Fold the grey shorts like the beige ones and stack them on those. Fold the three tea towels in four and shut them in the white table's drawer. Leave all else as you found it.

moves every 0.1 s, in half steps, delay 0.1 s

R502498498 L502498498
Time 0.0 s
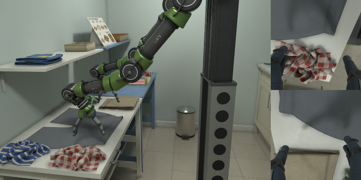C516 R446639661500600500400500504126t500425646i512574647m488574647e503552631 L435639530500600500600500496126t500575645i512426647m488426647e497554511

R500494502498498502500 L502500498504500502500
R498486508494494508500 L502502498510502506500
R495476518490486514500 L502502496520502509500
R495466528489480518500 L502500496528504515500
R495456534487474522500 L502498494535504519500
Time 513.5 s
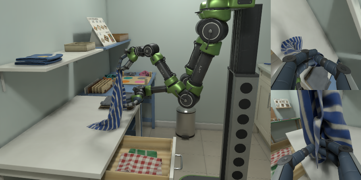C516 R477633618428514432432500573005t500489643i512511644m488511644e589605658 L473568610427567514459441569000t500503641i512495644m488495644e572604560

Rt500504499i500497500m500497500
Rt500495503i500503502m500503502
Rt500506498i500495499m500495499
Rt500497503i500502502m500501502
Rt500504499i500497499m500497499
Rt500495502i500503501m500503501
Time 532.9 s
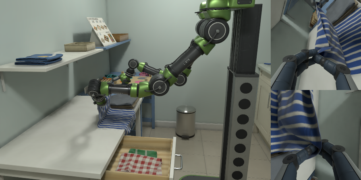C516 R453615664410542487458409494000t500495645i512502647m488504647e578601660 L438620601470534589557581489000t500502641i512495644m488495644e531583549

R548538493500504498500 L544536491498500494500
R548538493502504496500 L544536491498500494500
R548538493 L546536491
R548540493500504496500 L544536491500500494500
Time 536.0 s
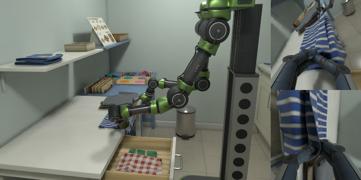C516 R490653658415552499448415500000t500496645i512502647m488504647e615609655 L472654594481537591571569486000t500502641i512495644m488495644e553599546

R524526495500504498500 L524518495502502498500
R524524495500504496500 L524516495500502498500
R522520497 L522512497
R516516498500502498500 L518510497500500496500
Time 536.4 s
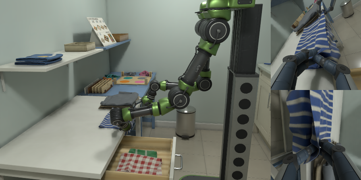C516 R493657657416554501446416500000t500496645i512502647m488504647e618609654 L475657593483537592572568486000t500502641i512495644m488495644e556600545

R512510498 L512506500500500498500
hold
hold
L502498500
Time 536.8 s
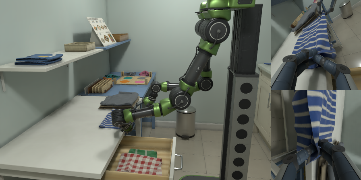C516 R495659657416554501446416501000t500496645i512502647m488504647e619609654 L477658593483537591573567486000t500502641i512495644m488495644e556600545

hold
hold
hold
hold
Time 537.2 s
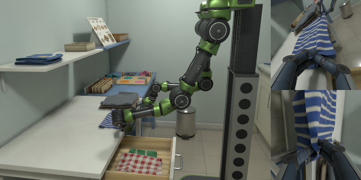C516 R495659657416554501446416501000t500495645i512503647m488504647e619609654 L477658593483537591573567486000t500502641i512495644m488495645e556600545

hold
Rt500522487i500482490m500481490 Lt500487493i500513494m500513494
Rt500510494i500493495m500492495 Lt500496499i500505498m500504498
Rt500496500i500506499m500505499 Lt500508503i500495501m500495501
Rt500490501i500510500m500509500 Lt500512504i500492502m500492502
Rt500489502i500510500m500510501 Lt500513504i500491502m500492501
Rt500492501m500507501 Lt500508502i500495501m500495501
Rt500498500i500503500m500503500 Lt500502501
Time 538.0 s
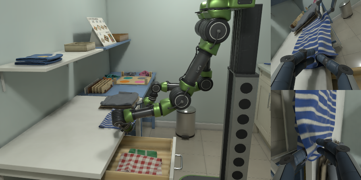C516 R495659657416554501446416501009t500486646i512512647m488512647e619609654 L477658593483537591573567486009t500514645i512488646m488488646e556600545

hold
Rt500497500i500503500m500503500 Lt500503500i500496500m500496500
hold
Ri500503500
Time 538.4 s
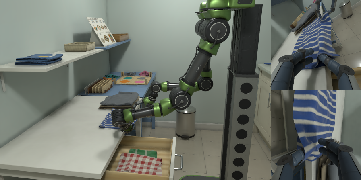C516 R495659657416554501446416501014t500484646i512515647m488515647e619609654 L477658593483537591573567486014t500516646i512485646m488485647e556600545

Lt500501500
Rt500495500i500505500m500505500 Lt500503500i500497500m500497500
Rt500496500 Lm500497500
hold
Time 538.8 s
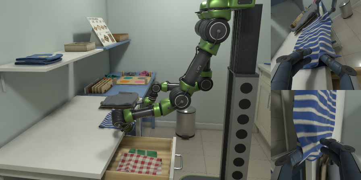C516 R495659657416554501446416501023t500479646i512520647m488519647e619609654 L477658593483537591573567486022t500520646i512481646m488481646e556600545

hold
Rt500498500i500501500m500501500
Ri500501500m500501500
R506498500t500498500i500502500m500502500 L502498496
R512500498 L504498488
R522500497t500498500i500502500m500502500 L503498478
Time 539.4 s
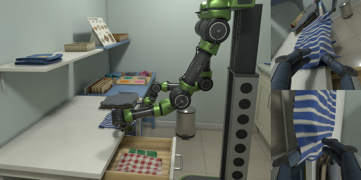C516 R496659657416554501446416501029t500476646i512522647m488522647e619609654 L477658592483537591573567486023t500521646i512480646m488480647e556600545

R532502495 L503496468
R540502493t500498500i500502500m500502500 L501494460t500501500i500499500m500499500
R548502491 L499490454
R552498490t500498500i500502500m500502500 L495482450t500502500i500498500m500498500
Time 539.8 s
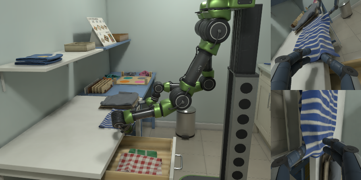C516 R501660656416554501446416501033t500474646i512524647m488524647e625608654 L477657586483537592573567486025t500521646i512480646m488480647e556600543

R554496490 L490474448
R550494491t500498500i500502500m500502500 L489466454t500502500i500498500m500498500
R542492493 L487460462i500498500
R530494495 L489462474
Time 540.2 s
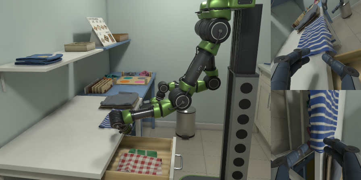C516 R510659654416554501446416501037t500472646i512526647m488526647e633607655 L475652578483537591573567486029t500524646i512478646m488478647e555599540

hold
L498488494
hold
hold
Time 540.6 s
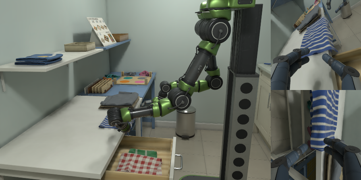C516 R512659654416554501446416501038t500472646i512527647m488527647e635607655 L474649576483537591573567486030t500524646i512477647m488477647e554599540

hold
hold
hold
hold
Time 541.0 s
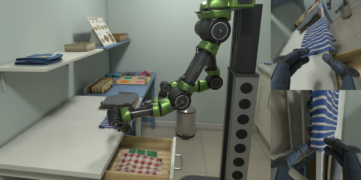C516 R512659654416554501446416501038t500472646i512527647m488527647e635607655 L474649576483537591573567486030t500524646i512477647m488477647e554599540

hold
hold
R502498496i500501500m500501500 L498492506498494496500
R502496492500500504500t500492500i500509500m500509500 L496484512496486490500
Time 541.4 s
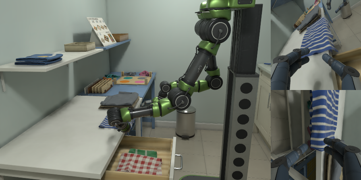C516 R512659654416554501446416501038t500472646i512527647m488527647e635607655 L474649576483537591574566487030t500524646i512477647m488477647e554599540

R502494486500498506500 L493472520494478484500
R503494482498498510500 L491466524493470478500
R501492480498496510500 L487460528493466476500
R501492480498496510500 L487458528491464474500
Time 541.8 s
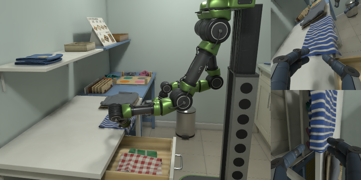C516 R512658651414550500450414501054t500464646i512535647m488535647e637606656 L472644580474543586582557496030t500524646i512477647m488477647e558600542

R499492480500496510500t500499500 L487456530491464474500
R501492478500496512500 L487458530491464474500
R501492478500498512500 L485458530493464474500
R501492478498498512500t500496500i500504500m500504500 L485458530493464474500t500503500i500497500m500497500
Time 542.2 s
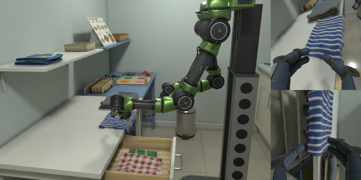C516 R511657647411545499455411500055t500464646i512535647m488535647e639606657 L469638585463553577589545512030t500524646i512477647m488477647e560602544

R499492478498496510500t500492500i500508500m500508500 L487464534493464474500
R499494480498496510500 L485470540491464474500m500497500
R497494480500496510500 L483478547491464474500
R495494480500498512500 L482482551491464474500
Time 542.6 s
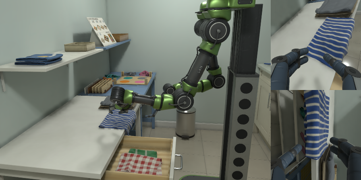C516 R511655643408539497461408499069t500456646i512542647m488542647e640606658 L466633591457562565590532529035t500527646i512474647m488474647e560601547

R495494480500498512500 L482484553491464474500
R495494480498496512500 L482484553491464474500
R495494482498496510500 L482484553491464474500
R495494482498496510500 L482486553491462474500
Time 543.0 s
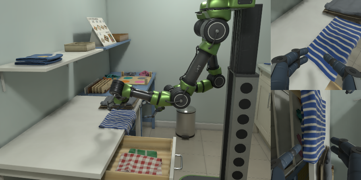C516 R510654640406533495467406499070t500456646i512543647m488543647e640605659 L462630600455572552586520547036t500527646i512474647m488474647e557600551

R495494480500498510500 L482486553491462474500
R495494480500498512500 L482486553491464474500
R495494480498496512500 L482484553491464476500
R495494480498496510500t500496500i500504500m500504500 L482484553491464476500
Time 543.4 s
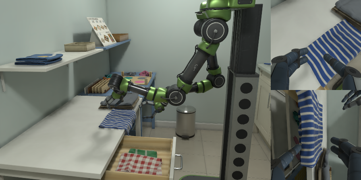C516 R508653637404527494473404499070t500456646i512543647m488543647e640605661 L458628608457582538576511564036t500527646i512474647m488474647e552597556

R493494480498496510500 L482486553491464474500
R493494480500496510500 L482490553491464474500
R491494480500496512500 L482496553491464474500
R489494480500498512500 L484502553491464474500
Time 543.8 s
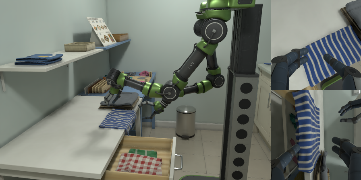C516 R507652634403521491479402499077t500452646i512546647m488546647e639606661 L455627617463590525562504578036t500527646i512474647m488474647e545592563

R489496482498498510500 L484504553491464474500
R487494480498498510500 L484506553493464476500
R487496480500496510500 L484506553493464476500
R489496480500496512500 L483506551491464476500
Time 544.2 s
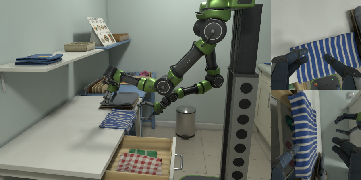C516 R505652630402515490485401499077t500452646i512546647m488547647e637606661 L452629626473595514544500590036t500527646i512474647m488474647e539585569

R489496482500496512500 L484504553491464474500
R489496482498496510500 L483504551491464476500
R490496484498498508500 L487504542493470478500
R492496488500498506500 L491504532494476484500
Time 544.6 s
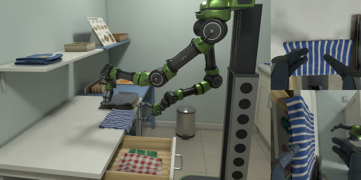C516 R503651628401509488491400499077t500452646i512546647m488547647e635606661 L449630634486599504525500597036t500527646i512474647m488474647e531575577

L495502518498486490500
R500498496
R502498496500500502500 L502498500
hold
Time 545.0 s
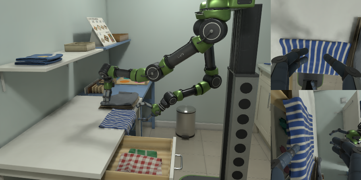C516 R502651627401508487492400499077t500452646i512546647m488547647e635607661 L448631637490599502519500598036t500527646i512474647m488474647e528570580

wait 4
L502498498
hold
hold
R502502500 L502502498
R502516500e498516498 L502514498e498512502
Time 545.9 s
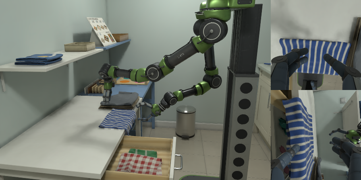C516 R502651627401507488493400499077t500452646i512546647m488547647e635607661 L448631637490599502519500598036t500527646i512474647m488474647e528571579

R502534500e498534498 L502532498e498530502
R502550500e498550498 L502550498e498544502
R500562498e496554498 L502562498e496548502
R500560498e496554498 L500560500e496548502
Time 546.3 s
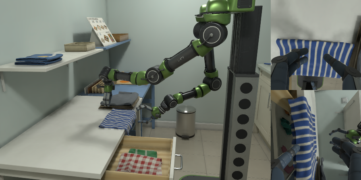C516 R502658627401507488493400499077t500452646i512547647m488547647e634613661 L448638637490599502519500598036t500527646i512474647m488474647e528577579

R502558498e496554498 L502558500e498550502
R502552500e500554500 L502550500e498550502
R502548500e500554500 L502546498e498552500
R502536500e502552500 L502536498e498550500
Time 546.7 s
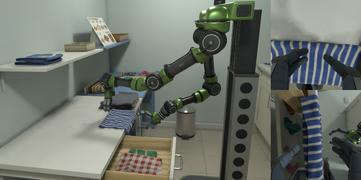C516 R502668627401507488493400499077t500452646i512547647m488547647e634622661 L448648637490599502519500598036t500527646i512474647m488474647e528586579

R502520498
hold
hold
hold
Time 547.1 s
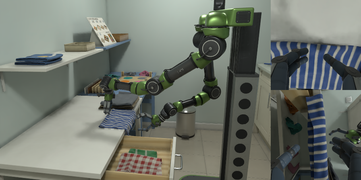C516 R502671627401507488493400499077t500452646i512547647m488547647e635627661 L448650637490599502519500598036t500527646i512474647m488474647e528590579

hold
hold
R484500502 L502504500
R466500507 L502512500498498500500
R450500509 L502520500
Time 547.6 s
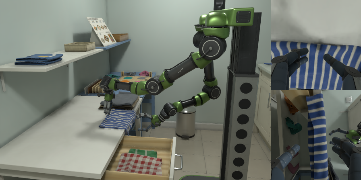C516 R500671627401507488493400499077t500452646i512547647m488547647e633627660 L448651637490599502519500598036t500527646i512474647m488474647e528590580

R446498510 L502524498
R448498510 L502526498
R452496507 L504526498
R456494507t500504500i500497500m500498500 L502524498
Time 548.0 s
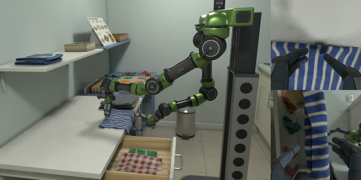C516 R490671629401507487493400499077t500452646i512547647m488547647e626628657 L448656637490599501518501598036t500527646i512474647m488474647e528589580

R462492507t500503500 L504522498
R474482505t500504500i500496500m500496500 L502516498
R490476502t500504500i500495500m500492500 L502512498
R510472498t500504500i500495500m500496500
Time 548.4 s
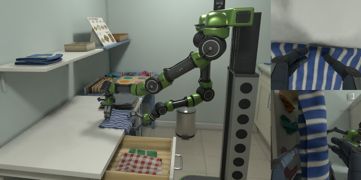C516 R485669630401507488493400499069t500456646i512543647m488543647e622628656 L448659637490599501518500598036t500527646i512474646m488474647e527589580

R524476495t500508500i500492500m500493500
R530480493t500502500i500498500m500498500
R530480493t500510499i500493499m500492499
R526482495t500506500i500493500
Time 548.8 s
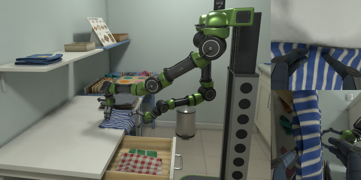C516 R489665629401507488493400499057t500462646i512537647m488537647e626628657 L448660637490599501518501598036t500527646i512474646m488474647e527588580

R522482495t500512500i500488500m500488500
R516484496t500512500i500488500m500488500
R510488498t500512500i500488500m500488500
R506492498t500513500i500488500m500488500
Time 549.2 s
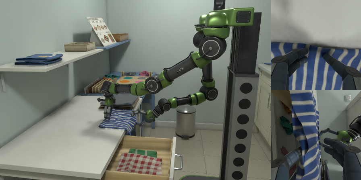C516 R492662629401507488493400499030t500477646i512524647m488524647e629628658 L448660637490599501518501598036t500527646i512474646m488474647e527588580

R504498500t500505500i500495500m500495500
R504504500t500506500i500495500m500495500
R502508500t500506500i500495500m500495500
Ri500495500m500495500
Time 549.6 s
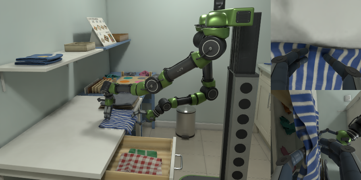C516 R493663629401507488493400499014t500485646i512516647m488516647e629628658 L448660637490599501518501598036t500527646i512474646m488474647e527588580

Rt500506500i500494500m500495500
Rt500506500i500494500m500495500
Rt500506500i500494500m500495500 Li500499501
Rt500506500i500494500m500495500
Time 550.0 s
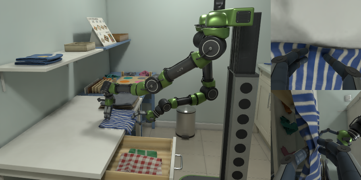C516 R492663629401507488493400499001t500492646i512509647m488510647e629628658 L448660637490599501518501598036t500527646i512474647m488474647e527588580

Rt500506500i500494500m500495500
Rt500506499i500493499m500494499
Rt500503498i500492498m500493499
Rt500502498i500494498m500493499
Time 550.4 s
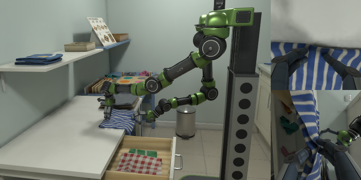C516 R492663629401507488493400499000t500493647i512508648m488508648e629628658 L448660637490599501518501598036t500527646i512473647m488474647e527588580

Ri500496498m500493499 Li500501499
Rt500511495i500492496m500494497
Rt500520490i500486493m500488493
Rt500528484i500479489m500482489
Rt500529482i500477488m500479488 L504502500
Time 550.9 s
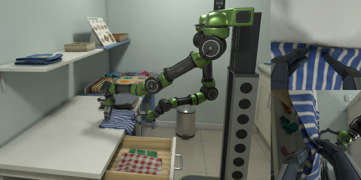C516 R492663629401507488493400499000t500494646i512506647m488506647e629628658 L448660637490599501518501598036t500527646i512474646m488474647e527588580

hold
L504504500
hold
L502504498
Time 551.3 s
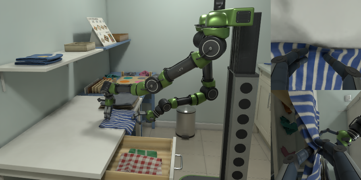C516 R492663629401507488493400499000t500495646i512505647m488506647e629628658 L448660637490599501518501598036t500527646i512474646m488474646e527588580

Lt500499500m500501500
Lt500494498i500504499m500504499
Lt500490497i500507498m500507498
L502504498t500489497i500508498m500508498
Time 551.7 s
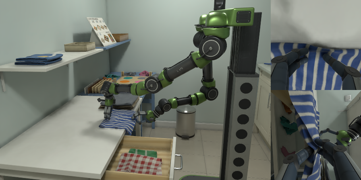C516 R492663629401507488493400499000t500495646i512505647m488506647e629628658 L448660637490599501518501598028t500522644i512477646m488477645e527588580

Lt500489497i500509498m500509498
L504502498t500492498i500507499m500508499
L504502500t500497500i500503500m500505500
L504504500t500501501i500500501m500501501
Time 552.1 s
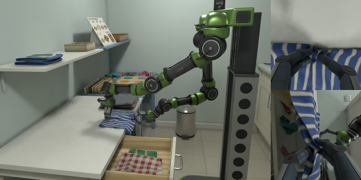C516 R492663629401507488493400499000t500495646i512505647m488506647e629628658 L448661637490599501518501598010t500512642i512485644m488484644e527588580

Lt500503502
Lt500503502i500498502m500499502
Lt500503502i500499501
Lt500504502i500498501m500498502
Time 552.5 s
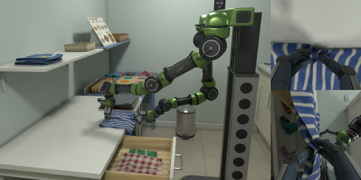C516 R493663629401507488493400499000t500495646i512505647m488506647e629628658 L448660637490599501518501598015t500515644i512483646m488484645e526587581

Lt500506502i500497501m500496502
Lt500507501i500496501m500495502
Lt500507501m500494502
Lt500507501m500493502
Lt500504501i500499500m500495502
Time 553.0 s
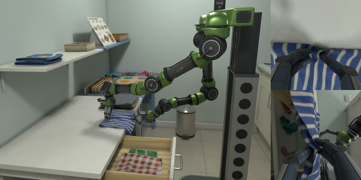C516 R493663629401507488493400499000t500495646i512505647m488506647e629628658 L448660637490599501518500598022t500520645i512480647m488483645e526587581

L502504496m500494502
Lt500501501i500501500m500497502
Lt500493498i500507498m500504500
Lt500485494i500513496m500510497
Lt500481492i500515495m500513496
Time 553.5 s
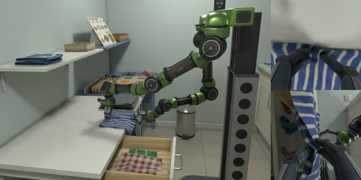C516 R492663629401507488493400499000t500495646i512505647m488506647e629628658 L448660637490599501518501598013t500515643i512485645m488486645e526587581

L504504498i500511496m500511496
Lt500493498i500506498m500507498
L504502500t500500501i500502500m500502500
Lt500503503i500499502m500499502
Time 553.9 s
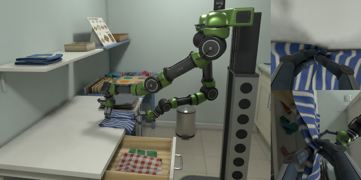C516 R492663629401507488493400499000t500495646i512505647m488506647e629628658 L448661637490599501518501598000t500507640i512492643m488492643e527588580

L504504498t500504503i500498502m500498502
Lt500505503i500497502m500497502
Lm500497502
Lt500504502i500497501m500496502
Lt500505503i500497501m500495503
Lt500505503i500496501
Lt500501503i500502501m500499503
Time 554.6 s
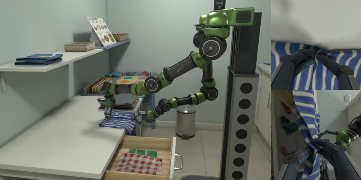C516 R493663629401507488493400499000t500495646i512505647m488506647e629628658 L448661637490599502518500598003t500510643i512488646m488491644e526588580

L504506498t500500502
Lt500499502m500501502
Lt500497501i500504500m500502501
L502506498t500497501i500505500m500503501
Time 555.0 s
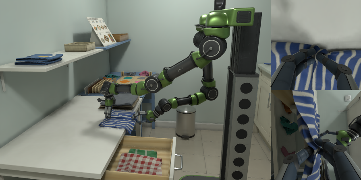C516 R493663629401507488493400499000t500495646i512505647m488506647e629628658 L448660637490599502518500598000t500509645i512491646m488491646e526588581

Lt500496500
Lt500501500i500505500m500499500
L504506498i500506500
Li500507499
Lt500493497i500506497m500504499
